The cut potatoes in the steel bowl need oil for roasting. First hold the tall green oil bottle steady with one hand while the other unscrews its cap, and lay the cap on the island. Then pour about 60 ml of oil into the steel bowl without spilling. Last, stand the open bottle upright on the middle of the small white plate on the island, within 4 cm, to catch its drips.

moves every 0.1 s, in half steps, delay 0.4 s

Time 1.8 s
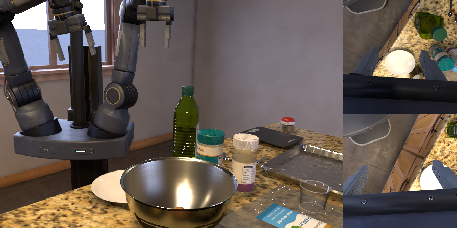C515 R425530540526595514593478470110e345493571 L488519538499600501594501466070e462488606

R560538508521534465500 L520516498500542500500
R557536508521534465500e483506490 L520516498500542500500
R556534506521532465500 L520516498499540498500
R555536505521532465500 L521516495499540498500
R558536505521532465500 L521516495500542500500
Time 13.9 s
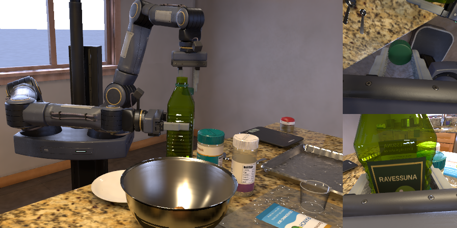C515 R515571499600500493493500400080e380572522 L515557535499600501401500486038e473490600

R494492492e508498504 L500602503
L497598502
L497598502
L497588502
L497572502e549528482
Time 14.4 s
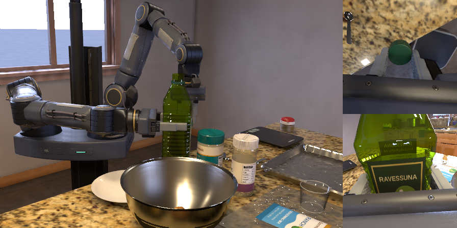C515 R512566487600500501501501400080e384570524 L516584535499600501401500486038e479493597

L497552502
L498534501
L498522501
L500514503
L498506504499500498528
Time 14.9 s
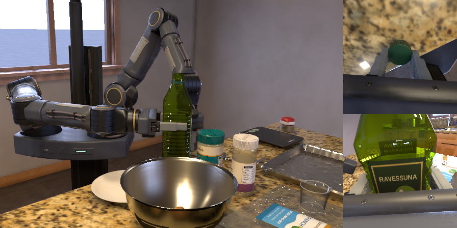C515 R512567487600500500500501400080e385570524 L515607535499600501401500486038e492498591

hold
L497500502500500500500
hold
hold
hold
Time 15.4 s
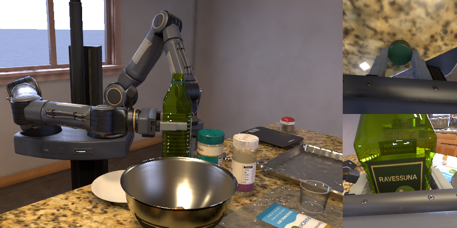C515 R512566487600500500500500400080e385570524 L515612535500600500401500486038e496501590

hold
hold
hold
hold
hold
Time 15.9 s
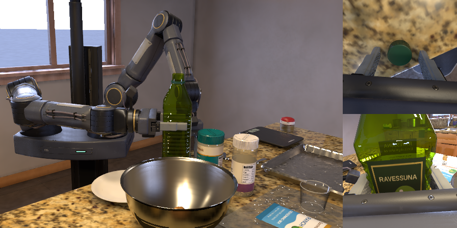C515 R512566487600500500500501400080e385570524 L515612535500600500401500486066e496501590

hold
R498494504
hold
hold
hold
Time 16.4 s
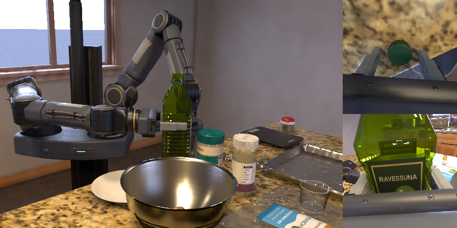C515 R512566487600500500500500400080e385570524 L515612535500600500401500486066e496501590

R495496504507500500500 L498490501
R497496502514500499500 L500482503
R496496498524500500500 L498466504
R498494497533500501500 L499450508
R497494492536500499500 L501434514
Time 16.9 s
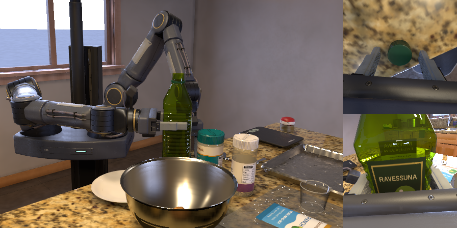C515 R513566487600500500500501400080e385570524 L515612535500600500401500486066e496501590

R497494490536500499500 L502424520
R496498488536502501500 L504414529
R497494490536502501500 L506408535
R499494491537500500500 L505406538
R497496490537500500500 L507408537
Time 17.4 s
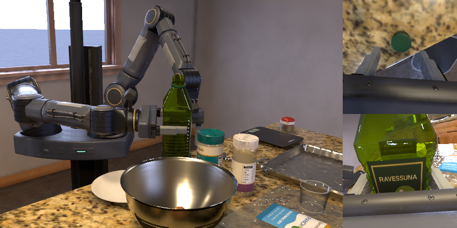C515 R512566485600500501501528404080e386569524 L516600536500600500401500486066e488496593

R497496492536500499500 L506412535
R496496495537502500500 L503420532e455490506
R497496500539502499500 L502440526
R497494500539500499500 L501462519
R497498502537500500500 L500480510
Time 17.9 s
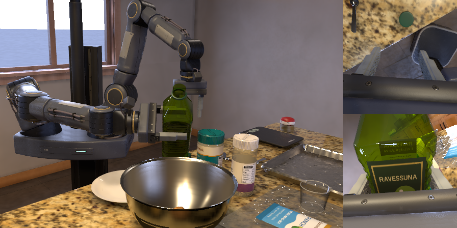C515 R512566482600501501500555417080e389567526 L518579544500600500401500486066e470490600

R498496504537500500500
R497494502539500499500
R497496502537500500500
R498496504534500500500
R498496504532500499500
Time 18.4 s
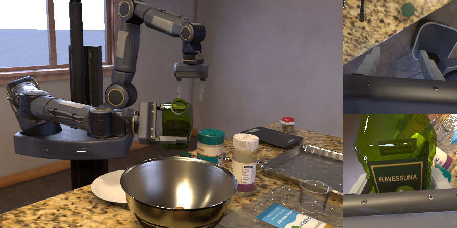C515 R512566481600500500500582443080e390567527 L519565549500600500401500486066e462488602

R498496504527500500500
R497496502523500501500
R498494504520500500500
R498494504514500499500
R498496504512500499500
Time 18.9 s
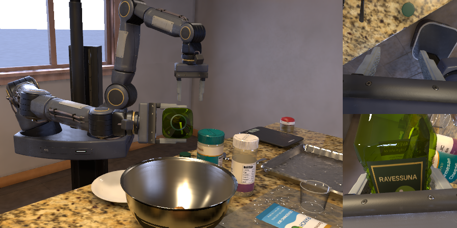C515 R512566481600500501500595469080e390566527 L518565549500600500401500486066e462488602

R497496502512500499500
R497496502510500500500
R495496504508500501500
R495494504507500500500
R497494502506500498500e504492505
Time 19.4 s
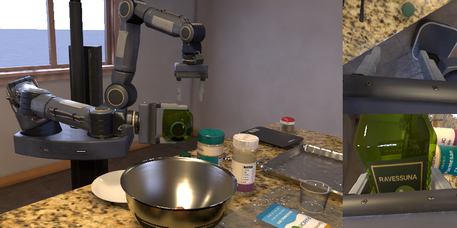C515 R513566481600500501500599485080e390565527 L518565549500600500401500486066e462488602

R498496504504500499500e508490504
R498494504503500500500e505492504
Re504496502
hold
hold
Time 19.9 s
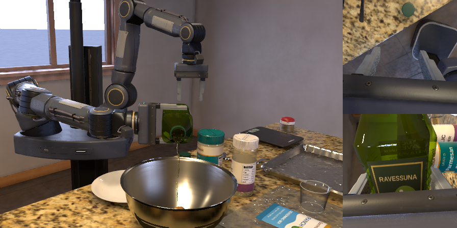C515 R512566481600500501500600492080e390564527 L518565549500600500401500486066e462488602

hold
hold
hold
hold
hold
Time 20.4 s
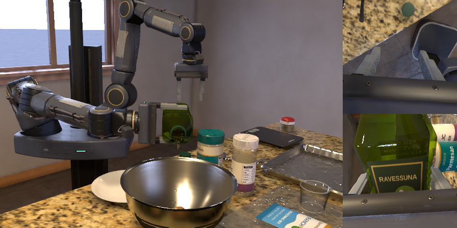C515 R512566481600500501500600492080e391563528 L518565549500600500401500486066e462488602

hold
R497496502
hold
hold
hold
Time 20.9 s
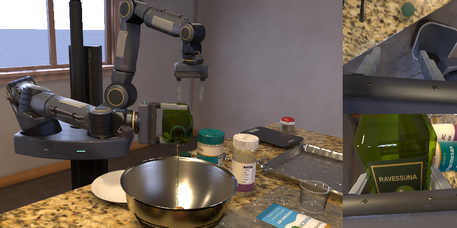C515 R512566481600500501500600492080e391563528 L518565549500600500401500486066e462488602

hold
hold
hold
hold
hold
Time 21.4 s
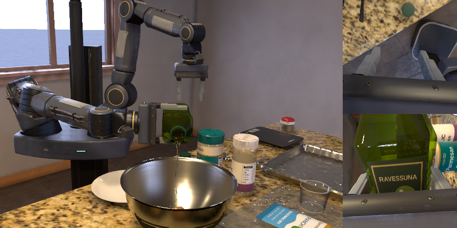C515 R512566481600500501500600492080e391563528 L518565549500600500401500486066e462488602

hold
hold
hold
hold
hold
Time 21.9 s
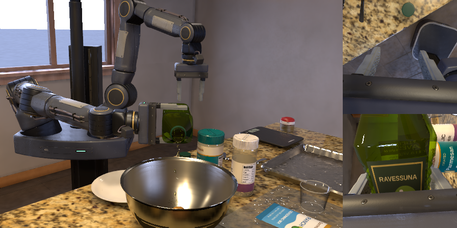C515 R512566481600500501500600492080e391563528 L518565549500600500401500486066e462488602

hold
hold
hold
hold
hold
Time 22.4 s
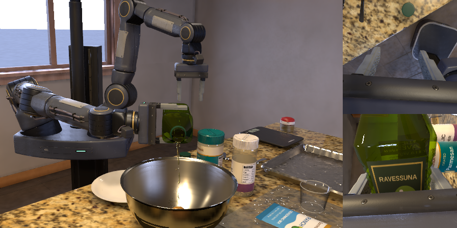C515 R512566481600500501500600492080e391563528 L518565549500600500401500486066e462488602

hold
hold
hold
hold
hold
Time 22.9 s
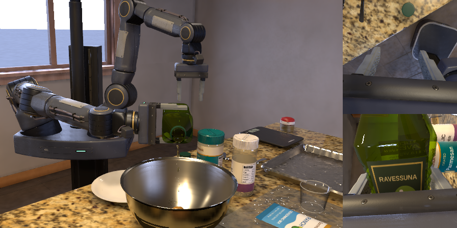C515 R512566481600500501500600492080e391563528 L518565549500600500401500486066e462488602

hold
hold
hold
hold
hold
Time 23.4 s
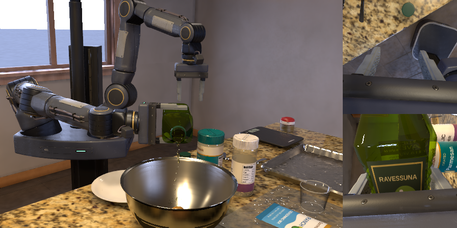C515 R512566481600500501500600492080e391563528 L518565549500600500401500486066e462488602

hold
R498496504502500499500
hold
R497496502503500500500
hold
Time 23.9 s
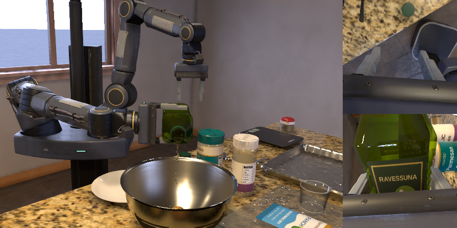C515 R512566481600500501500600492080e391563528 L518565549500600500401500486066e462488602

hold
hold
hold
hold
hold
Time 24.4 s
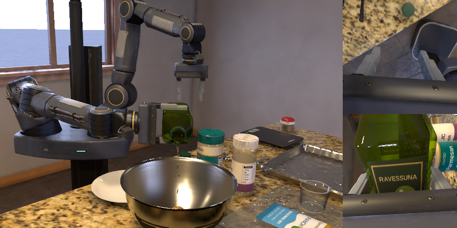C515 R512566481600500501500600494080e391563528 L518565549500600500401500486066e462488602

hold
hold
hold
hold
hold
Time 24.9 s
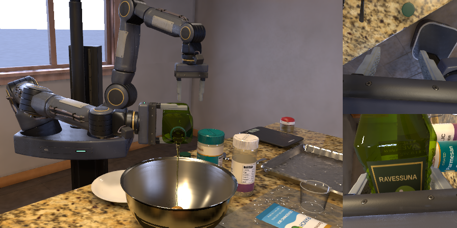C515 R512566481600500501500600494080e391563528 L518565549500600500401500486066e462488602

hold
hold
hold
R498494504499500498500
R498494504494500499500
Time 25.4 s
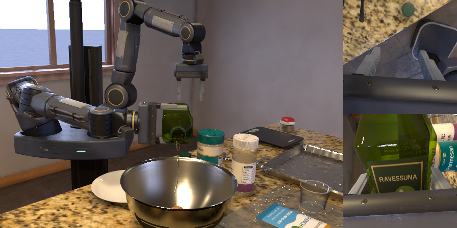C515 R512566481600500501500600494080e391563528 L518565549500600500401500486066e462488602

R496496505490500500500
R495496504487500499500
R497496502484500499500
R498496504480500500500
R498494504477500499500
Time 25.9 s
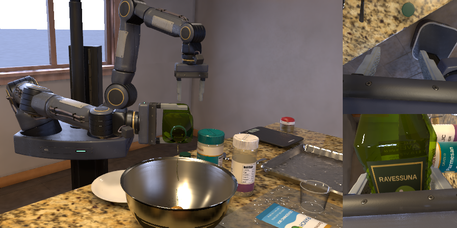C515 R513566481600500501500600492080e391563528 L518565549500600500401500486066e462488602

R497494502474500499500
R497496502470500499500
R498496504464500499500
R497496502463500500500
R495496504464500499500
